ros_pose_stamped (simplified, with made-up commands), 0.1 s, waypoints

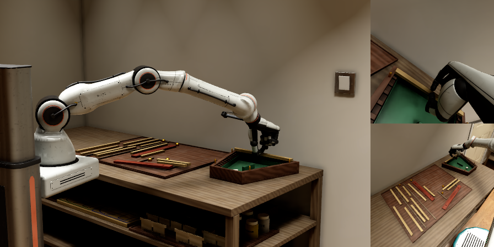R 748 -541 880, 16 -2 -99, 97 -20 17, 0, tips 24 51 154, 26 80 157, 9 65 89, -14 60 79, -31 60 72. Base. Camera -1354 -1314 1414, 86 47 -18, 48 -88 0
pose: {position: {x: 0.7477, y: -0.5410, z: 0.8800}, orientation: {x: 0.773, y: 0.629, z: 0.056, w: 0.061}}
gripper: {position: 0.0003}
thumb: {thumb_x: 0.0243, thumb_y: 0.0508, thumb_z: 0.1545}
index: {index_x: 0.0263, index_y: 0.0803, index_z: 0.1567}
middle: {middle_x: 0.0092, middle_y: 0.0645, middle_z: 0.0887}
ring: {ring_x: -0.0138, ring_y: 0.0601, ring_z: 0.0794}
little: {little_x: -0.0312, little_y: 0.0598, little_z: 0.0722}
base: {forward: 0.0000, left: 0.0000, turn_left: 0.000}

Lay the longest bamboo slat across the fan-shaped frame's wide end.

pose: {position: {x: 0.7473, y: -0.5415, z: 0.8725}, orientation: {x: 0.774, y: 0.627, z: 0.053, w: 0.065}}
gripper: {position: 0.0000}
thumb: {thumb_x: 0.0250, thumb_y: 0.0555, thumb_z: 0.1531}
index: {index_x: 0.0267, index_y: 0.0760, index_z: 0.1547}
middle: {middle_x: 0.0092, middle_y: 0.0645, middle_z: 0.0886}
ring: {ring_x: -0.0140, ring_y: 0.0604, ring_z: 0.0791}
little: {little_x: -0.0303, little_y: 0.0589, little_z: 0.0728}
base: {forward: -0.0001, left: 0.0000, turn_left: 0.000}
